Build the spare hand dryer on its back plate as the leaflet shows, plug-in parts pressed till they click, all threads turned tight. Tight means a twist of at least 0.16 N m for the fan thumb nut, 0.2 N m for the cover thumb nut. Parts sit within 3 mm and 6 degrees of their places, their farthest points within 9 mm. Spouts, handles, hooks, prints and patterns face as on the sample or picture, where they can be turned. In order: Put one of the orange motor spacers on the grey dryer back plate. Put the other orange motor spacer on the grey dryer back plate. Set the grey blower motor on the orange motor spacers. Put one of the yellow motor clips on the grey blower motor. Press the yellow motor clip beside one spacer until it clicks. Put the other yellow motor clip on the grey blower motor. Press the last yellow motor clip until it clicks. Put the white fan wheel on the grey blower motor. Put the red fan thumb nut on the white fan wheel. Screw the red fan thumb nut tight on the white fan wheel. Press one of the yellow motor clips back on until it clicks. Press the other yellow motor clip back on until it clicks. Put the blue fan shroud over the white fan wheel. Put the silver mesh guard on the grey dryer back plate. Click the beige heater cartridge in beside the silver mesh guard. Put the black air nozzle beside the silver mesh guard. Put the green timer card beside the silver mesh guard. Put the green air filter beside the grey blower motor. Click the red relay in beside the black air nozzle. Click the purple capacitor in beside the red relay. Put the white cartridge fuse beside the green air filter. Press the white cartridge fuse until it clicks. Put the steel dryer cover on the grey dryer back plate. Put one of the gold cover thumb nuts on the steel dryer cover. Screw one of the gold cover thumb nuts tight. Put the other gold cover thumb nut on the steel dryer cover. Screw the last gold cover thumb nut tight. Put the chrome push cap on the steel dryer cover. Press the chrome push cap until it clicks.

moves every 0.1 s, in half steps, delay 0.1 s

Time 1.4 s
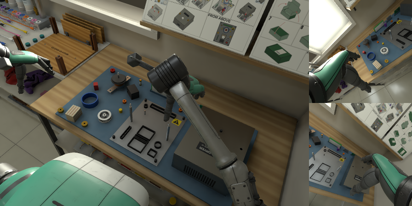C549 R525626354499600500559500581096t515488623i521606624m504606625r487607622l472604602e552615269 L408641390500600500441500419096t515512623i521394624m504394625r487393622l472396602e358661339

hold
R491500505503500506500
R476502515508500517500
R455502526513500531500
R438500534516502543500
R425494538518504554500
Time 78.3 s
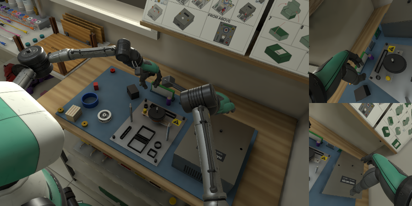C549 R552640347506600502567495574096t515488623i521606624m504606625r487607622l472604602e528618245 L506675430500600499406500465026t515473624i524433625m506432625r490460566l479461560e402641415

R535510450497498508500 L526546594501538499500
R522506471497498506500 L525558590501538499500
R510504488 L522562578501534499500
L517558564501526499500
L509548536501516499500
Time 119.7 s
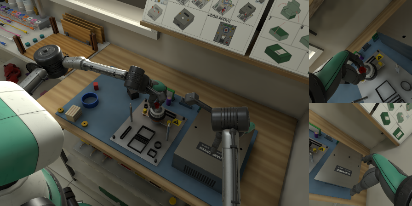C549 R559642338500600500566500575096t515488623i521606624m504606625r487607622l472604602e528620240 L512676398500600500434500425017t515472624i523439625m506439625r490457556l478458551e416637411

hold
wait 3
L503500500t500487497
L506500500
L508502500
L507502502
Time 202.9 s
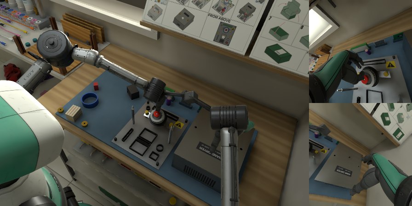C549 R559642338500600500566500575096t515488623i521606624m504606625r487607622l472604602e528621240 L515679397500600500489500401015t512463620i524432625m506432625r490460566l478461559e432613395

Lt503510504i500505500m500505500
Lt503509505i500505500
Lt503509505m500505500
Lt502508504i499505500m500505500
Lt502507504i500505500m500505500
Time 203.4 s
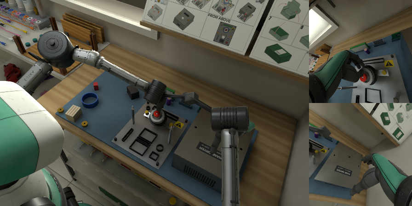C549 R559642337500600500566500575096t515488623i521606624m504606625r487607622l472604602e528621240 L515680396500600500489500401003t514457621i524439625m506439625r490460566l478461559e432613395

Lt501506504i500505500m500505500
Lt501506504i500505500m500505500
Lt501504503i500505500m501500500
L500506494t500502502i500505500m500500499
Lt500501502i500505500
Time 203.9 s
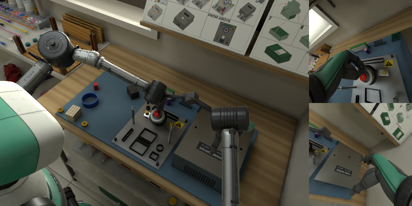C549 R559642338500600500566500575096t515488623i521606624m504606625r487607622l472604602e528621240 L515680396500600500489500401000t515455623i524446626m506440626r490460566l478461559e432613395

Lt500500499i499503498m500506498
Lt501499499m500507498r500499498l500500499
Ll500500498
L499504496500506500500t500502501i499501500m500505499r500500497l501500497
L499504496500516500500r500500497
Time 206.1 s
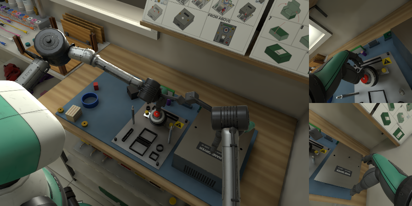C549 R559642338500600500566500575096t515488623i521606624m504606625r487607622l472604602e528621240 L515681397500600501469501405017t516462620i524429625m506429625r490460566l478461559e428613399

Lt499540504
L496502482t499540503
L498502480499496501500t499540502
L496502479499486501500t499541501e519494485
L496504476500476500500t499540500
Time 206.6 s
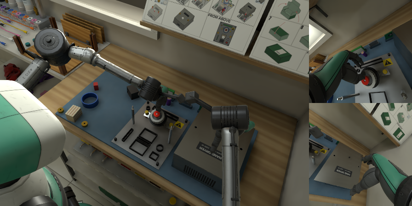C549 R559642338500600499566500575096t515488623i521606624m504606625r487607622l472604602e528621240 L516680399500600500472500404024t516469622i524429625m506429625r490460566l478461559e429613398

L496506473500472500500t499540500
L496506473499476501500t500540500
Lt501540500
Lt502539501
Lt502537501
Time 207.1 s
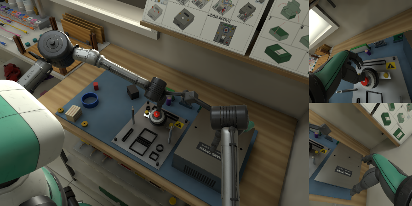C549 R559642338500600499566500575096t515488623i521606624m504606625r487607622l472604602e528621240 L515679399500600500489500401025t515470623i524429625m506429625r490460566l478461559e432613395

Lt503536500
L501508475t503535500
Lt504535500
Lt504535501
Lt504534501
Lt504533501
Lt504532501
L501508477
Lt503531501
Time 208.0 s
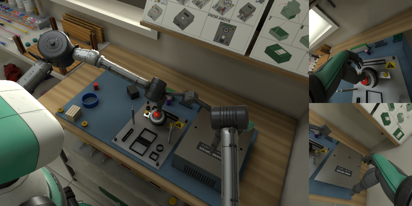C549 R559642338500600500566500575096t515488623i521606624m504606625r487607622l472604602e528621240 L515679398500600500489500401024t517468622i524429625m506429625r490460566l478461559e432613395

L499508479t499517503i500505500m500505500
Lt498512503
L501506480501500501500t498511503i500505500m500505500
L499506484t498509503i500505500m500505500
Lt499507503i500505500m500505500
Lt499507504i500505500m500505500
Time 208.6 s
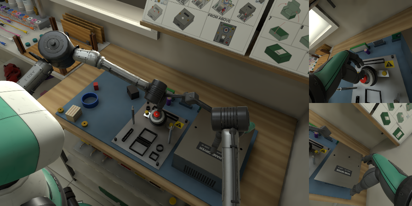C549 R559642337500600500566500575096t515488623i521606624m504606625r487607622l472604602e528621240 L515680396500600500489500401011t516462621i524436625m506436625r490460566l478461559e432613395

Lt499506503i500505500m500505500
Lt499506503i500505500m500505500
Lt498505503i500505500m500505500
Lt498505503i500506500m500505500
Lt498504503i500506500m500501500
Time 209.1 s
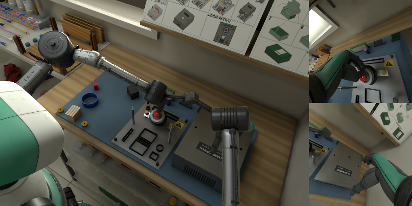C549 R559642337500600500566500575096t515488623i521606624m504606625r487607622l472604602e528621240 L515680396500600500489500401000t517458622i524444626m506442626r490460566l478461559e433613395

Lt498502502i499505500
Lt498501502
Lt498500501
Lt499501500i499504498m500504498
Lt499498499i499506498m500506498r500500498l500500499
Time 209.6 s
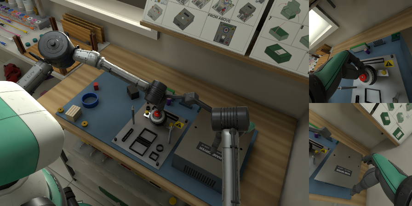C549 R559642337500600500566500575096t515488623i521606624m504606625r487607622l472604602e528621240 L515680396500600501489501401000t516456624i524447626m506442626r490460566l478461559e433613395

L497506497500506500500l500500498
L499506496500516500500t499500500i499504499m500504499r500500497l500500497
L497506494499524501500r500500497
L497508494499528501500l501500498
L499508496497524500500t500498499i498505498m499504498r500499498
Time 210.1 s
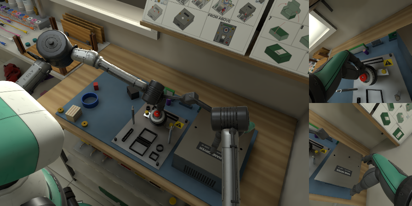C549 R559642338500600500566500575096t515488623i521606624m504606625r487607622l472604602e528621240 L515680396500600501477501403000t516456623i524448626m507443626r490460563l478460556e429613397

Lr500499499
L497508494499504501500
Lr500500501l500500501
Li499506498
L496506496t500500499i499504498m500503498
Lt500507501i500496500m500497500r500500502l500500501
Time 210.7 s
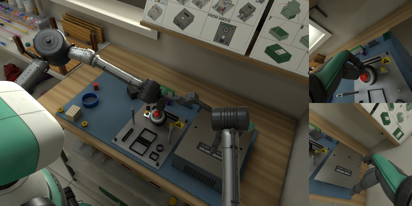C549 R559642338500600500566500575096t515488623i521606624m504606625r487607622l472604602e528621240 L515680396500600501468501405000t516456623i524447626m506443625r490459562l479460557e428613398

Lt499517502i501488500m500489500l500500502
L497506494500500500500t499521502i500483500m500486501r500501503l500501502
Lt499525502i500484499r500500502l500500502
Lt499527503i499491499r500500502
Lt499529503r500500501
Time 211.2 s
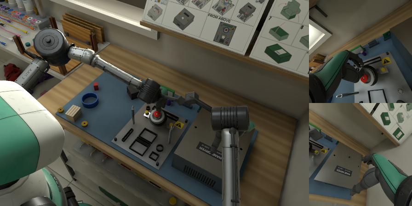C549 R559642338500600500566500575096t515488623i521606624m504606625r487607622l472604602e528621240 L515680397500600501469501405016t516461620i524429625m506430626r490459566l478461559e428613399

Lt498531503
Lt498534503
Lt498536504
L496504484t497538504i500501500
L496502484t497540503
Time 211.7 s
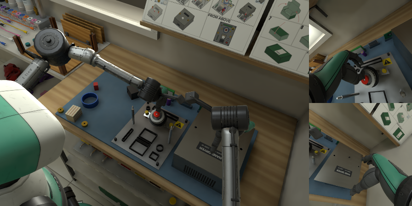C549 R559642338500600500566500575096t515488623i521606624m504606625r487607622l472604602e528621240 L516680398500600501469501405022t517466621i524429625m506429626r490460566l478461559e428613399

L496502482499496501500t497540502
L495502480499486501500t497540501
L495504477501476501500t498540500e523494481
L496506476501472501500t498539500
L496506476500478500500
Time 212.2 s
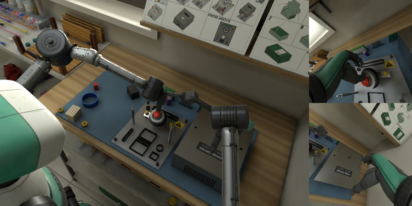C549 R559642338500600500566500575096t515488623i521606624m504606625r487607622l472604602e528620240 L516679399500600501484501401026t515471623i524430625m506429626r490460566l478461559e431612396

L498508474499488501500t500537500
L498508474t501535500
Lt502534500
Lt502533500
Lt502532501
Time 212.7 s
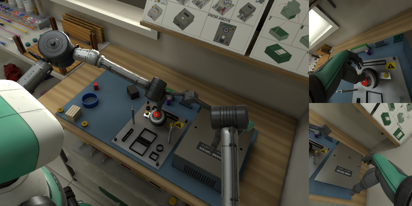C549 R559642338500600499566500575096t515488623i521606624m504606625r487607622l472604602e528620240 L515679399500600500489500401025t515470623i524430625m506429626r490460566l478461559e432613395

Lt503531501
Lt503530501
Lt504531501
hold
Lt503530502
Lt503529502
hold
L502506482
L500504489t502529502
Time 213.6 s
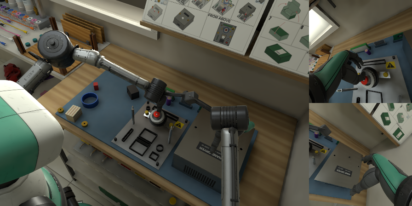C549 R559642338500600500566500575096t515488623i521606624m504606625r487607622l472604602e528620240 L515679398500600500489500401024t517469621i524430625m506429626r490460566l478461559e432613395

L500504497t501529502
L498500504t500528502
L498496507
L498486504t498522501
L499476499
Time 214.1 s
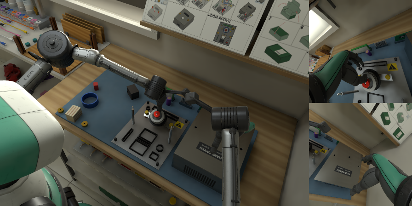C549 R559642338500600500566500575096t515488623i521606624m504606625r487607622l472604602e528620240 L515679401499600500489500401036t519481623i524430625m506429626r490460566l478461559e431613396

L497470494t497515500
L496476496t497509500
L499484501t498489501
Lt499484501
Lt499485500
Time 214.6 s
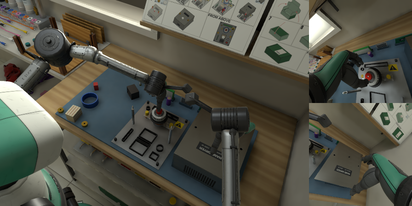C549 R559642337500600500566500575096t515488623i521606624m504606625r487607622l472604602e528620240 L515674400500600500489500401041t515486624i524430625m506429626r490460566l478461559e430611396

Lt500491500
Lt500496500
hold
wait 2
L500500489500502500500
L501500477
